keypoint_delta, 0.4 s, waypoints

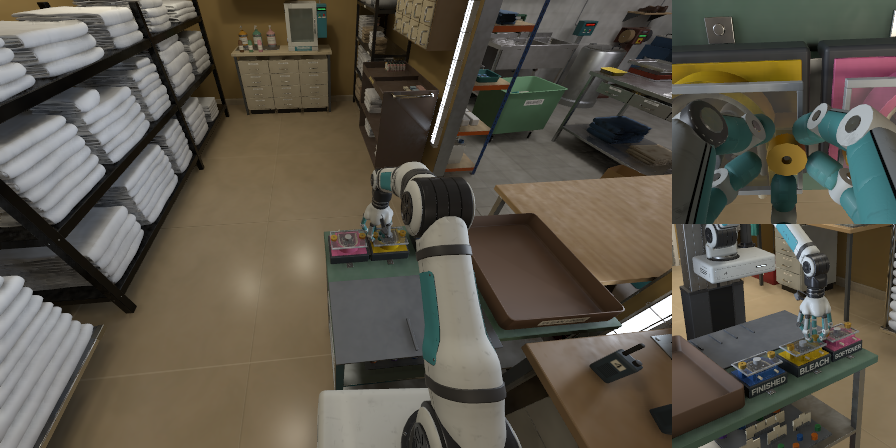R 154 730 695, 0 100 0, -64 0 77, 31, tips 0 -24 146, 22 -7 146, 14 19 147, -14 19 147, -23 -7 146. Base. Camera 1673, 0 70 72, 100 0 0

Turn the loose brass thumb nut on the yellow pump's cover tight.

R499500500524500537478500462i500499500m500500500r500500500l500500500 B500500500
